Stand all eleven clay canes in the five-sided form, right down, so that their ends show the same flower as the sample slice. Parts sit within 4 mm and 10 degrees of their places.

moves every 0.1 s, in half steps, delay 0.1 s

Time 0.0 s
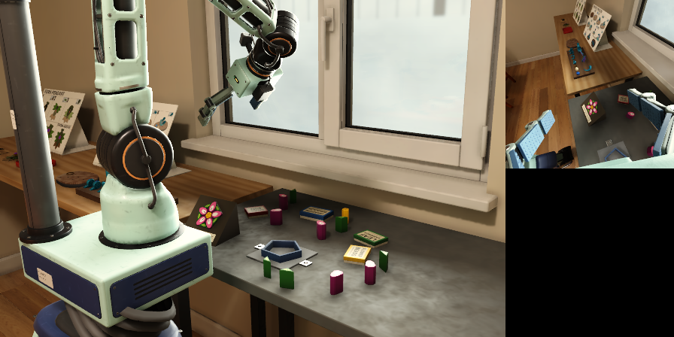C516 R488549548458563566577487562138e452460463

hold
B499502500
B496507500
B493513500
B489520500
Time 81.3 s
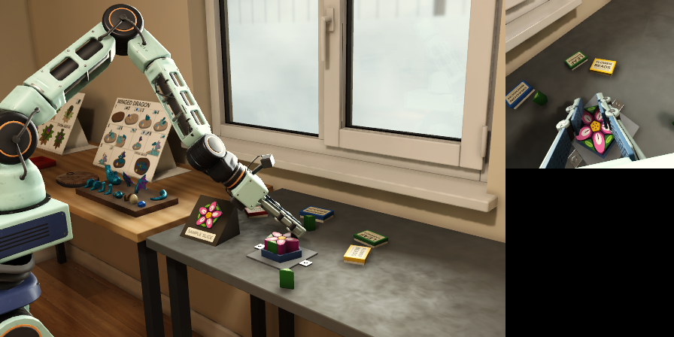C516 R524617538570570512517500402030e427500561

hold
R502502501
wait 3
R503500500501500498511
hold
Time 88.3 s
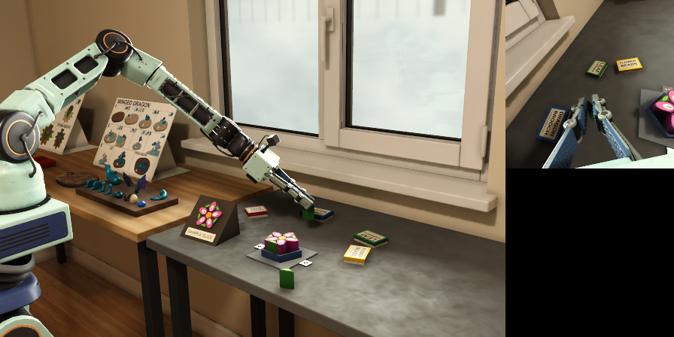C516 R534610574574564481475500403012e413514581

R452464423499492504500
R448488415498490503500
R448504415498492503500
R458512431499494502500
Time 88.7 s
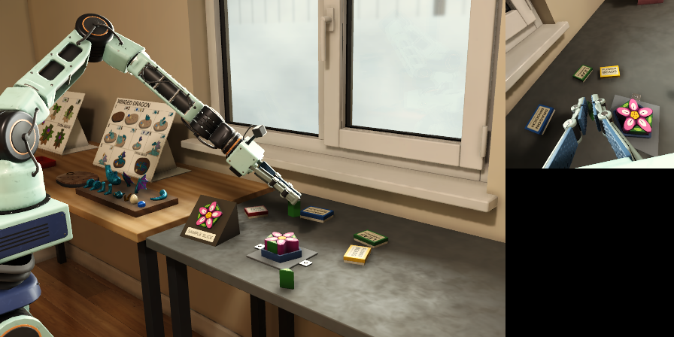C516 R523604557574566486483499402012e403504580

R469516449499496502500
R482516468499498502500
R490512484
R495506493
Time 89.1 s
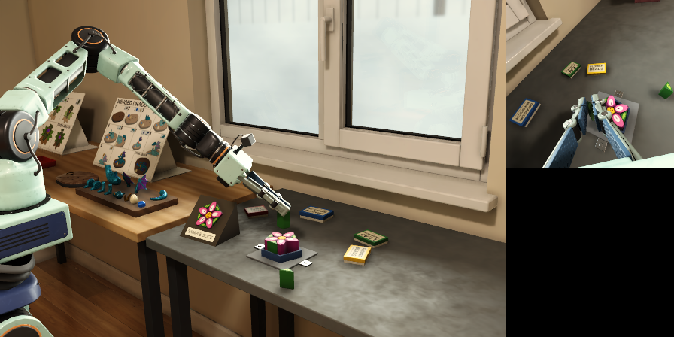C516 R517607547574567488486498401012e398511586

hold
hold
hold
R500506500496500499500
R500514500
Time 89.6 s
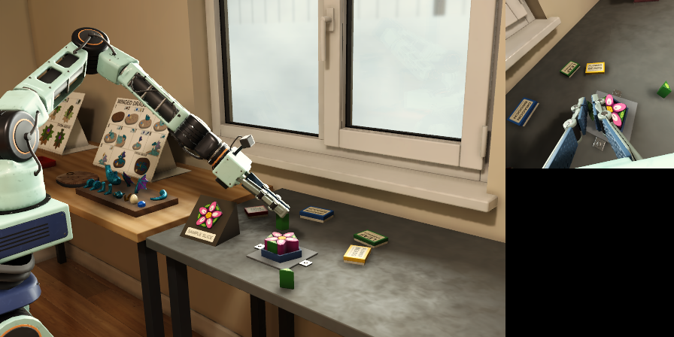C516 R516607547574567488486498401012e398512587

R500520497497498498500
R501522493
R499520492
R497520490
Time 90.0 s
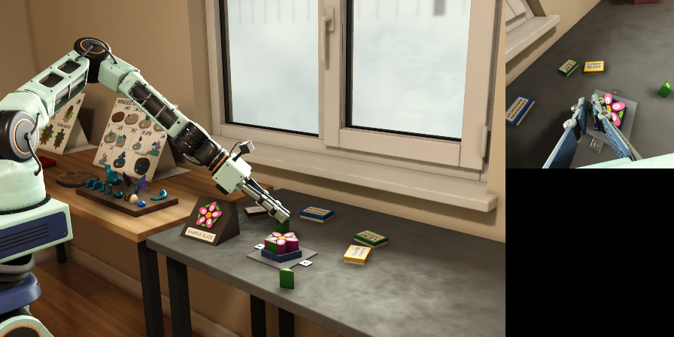C516 R516611546575565487487496401012e398519590

R498520493
R500518497
R502516501
R500512503
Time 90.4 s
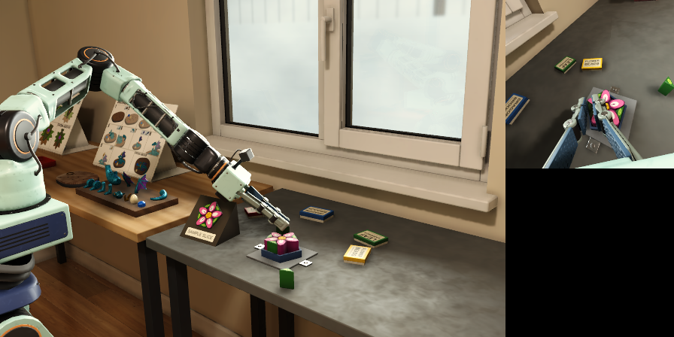C516 R516615545575565487487496401012e398524591

R500506503
R500504503
hold
hold
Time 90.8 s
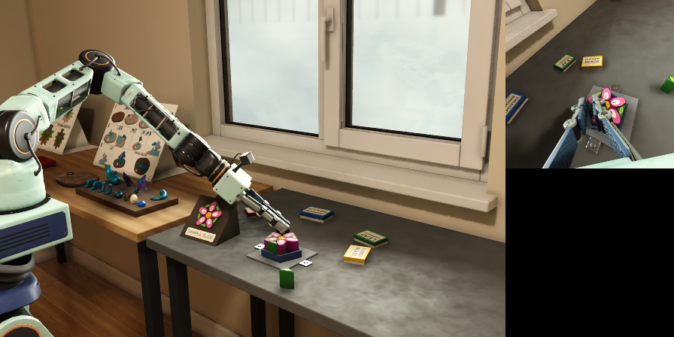C516 R516617545575565487487495401012e399526592

hold
R500500500500502500510
hold
hold
hold
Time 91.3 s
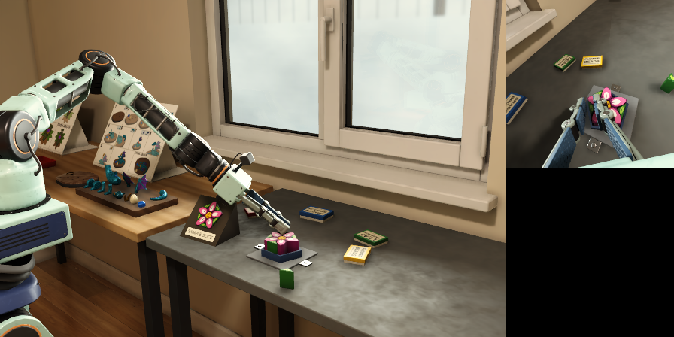C516 R516617545574565486486496401022e399525592

R498492499e498496499
R498478499e497480495
R497464485500500500513e499464489
R494454459502504501500e502458484
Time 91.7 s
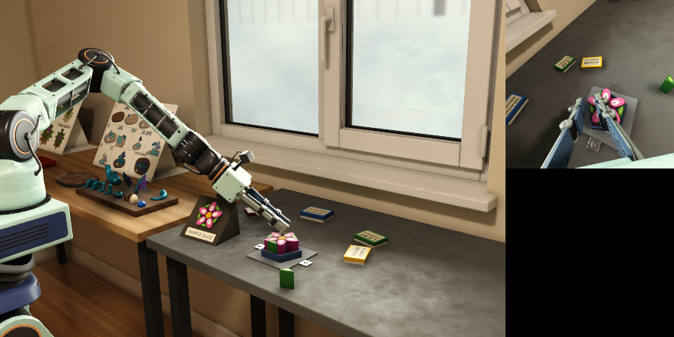C516 R516615545574565486486496401022e398523591

R488458432503510500500e506466487
R485474413502512497500
R482490407501514498500
R482498404501514498500
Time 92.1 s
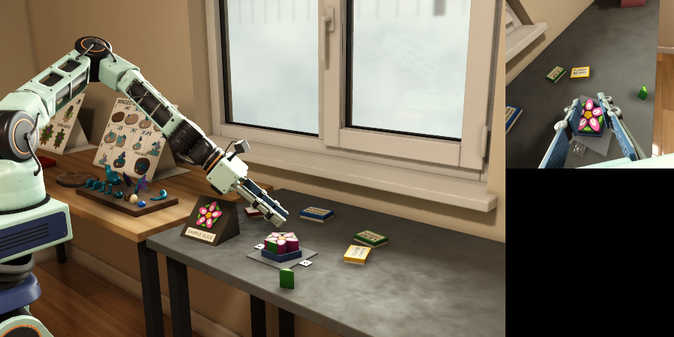C516 R514607532574565483480497402035e400518589

R482506404502514497500
R484516411501514498500
R487522426501512498500
R490524446501508498500
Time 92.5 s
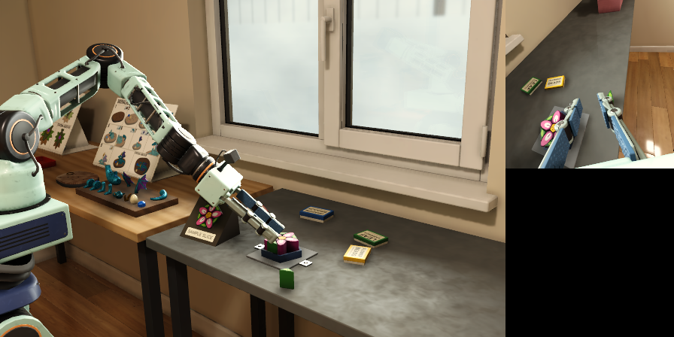C516 R510608511573564476470499405035e408522587

R492520463498506499500
R495514478
R499508489500502500500
hold
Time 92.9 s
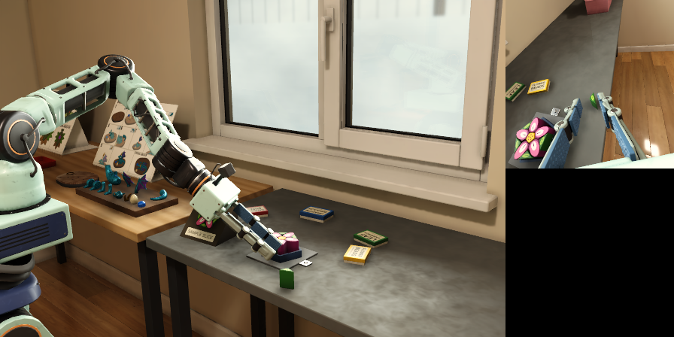C516 R508612502572564473466499406035e413529587

hold
hold
R506506499
R512512497
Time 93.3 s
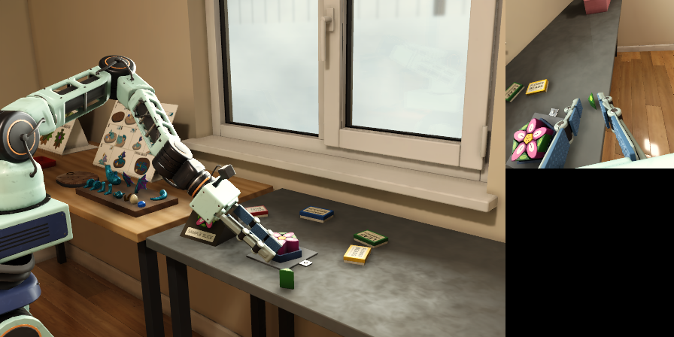C516 R508613501572564473465500406035e414529587

R522522492
R529526490e527532491
R529526490e525532492
R522520492e519522492
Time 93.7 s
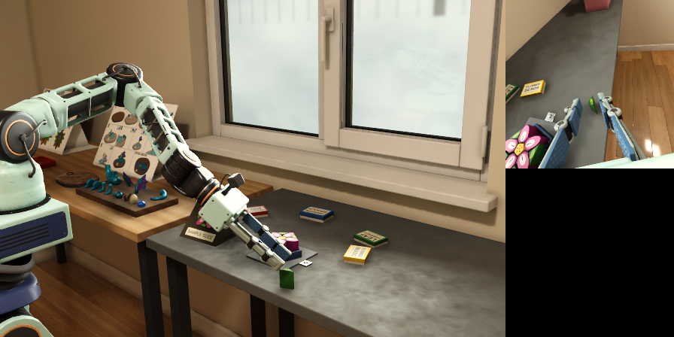C516 R513618500572564473465500406035e418534585

R514512496e512514494
R508506496
hold
hold
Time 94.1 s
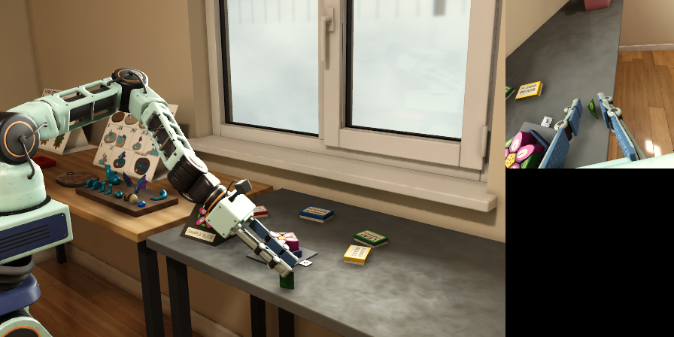C516 R516620498572564473465499406035e421537584

R502500501500500500465
hold
hold
hold
hold
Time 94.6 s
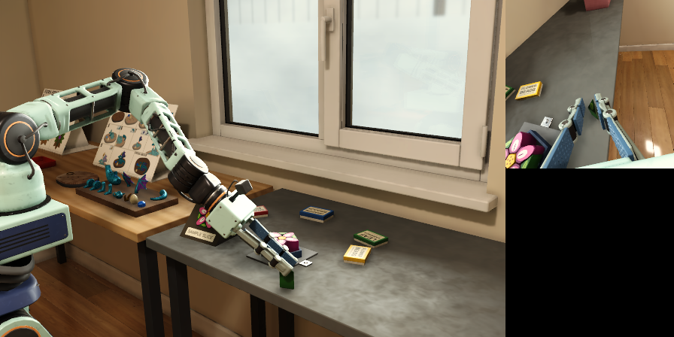C516 R516620499572564473465499406017e422537584

hold
hold
hold
hold
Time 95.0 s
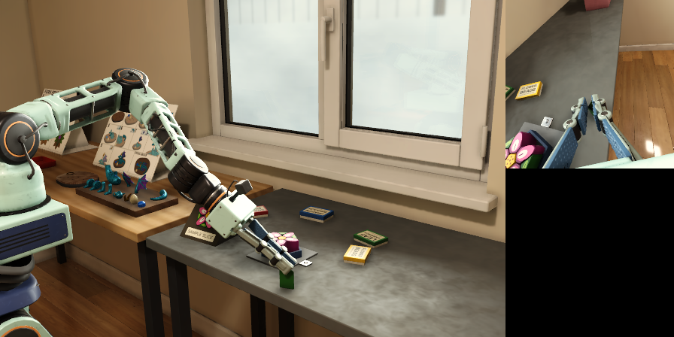C516 R516620499572564473465500406012e422537584

hold
R499484502
R499466502500498500500
R500444513500490500500
R503432525500480500500
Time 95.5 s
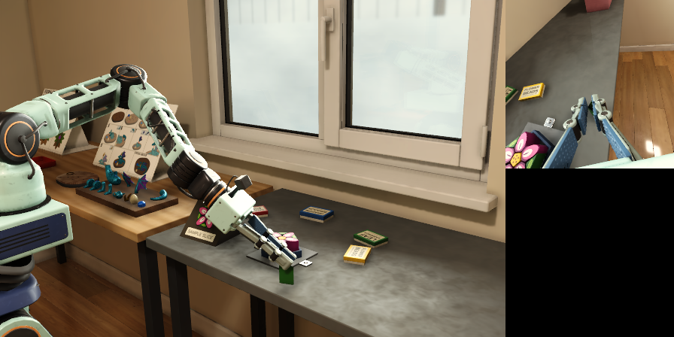C516 R516617499572564473466499406012e421534583

R505444535500472500500e494464495
R504464539500466500500e501484496
R506480543500464500500e509500495
R506488543500464500500
